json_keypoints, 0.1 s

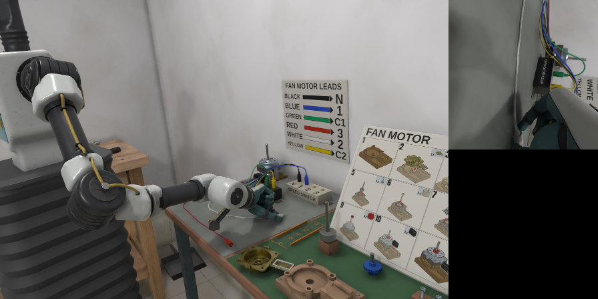R 448 -468 12, 61 -47 -64, 61 80 0, 9, tips 15 30 124, 15 64 125, 6 44 74, -10 40 66, -22 39 60. Base. Camera -238 -1082 480, 62 74 -26, 74 -66 -12
{"arm": {"points": [374.6, -412.2, 88.2, 439.4, -479.8, 11.8, 457.0, -456.7, 11.8], "thumb": [14.6, 29.8, 124.4], "index": [15.3, 64.0, 125.0], "middle": [6.4, 43.8, 74.1], "ring": [-9.7, 40.4, 66.1], "little": [-21.6, 38.7, 59.6]}, "base": [0.0, 0.0, 0.000]}

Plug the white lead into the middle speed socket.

{"arm": {"points": [374.4, -412.1, 86.7, 438.6, -480.0, 9.9, 456.9, -456.0, 9.9], "thumb": [15.4, 28.7, 124.4], "index": [15.2, 64.0, 125.9], "middle": [6.3, 43.3, 73.6], "ring": [-9.7, 40.4, 66.2], "little": [-21.5, 38.6, 59.6]}}
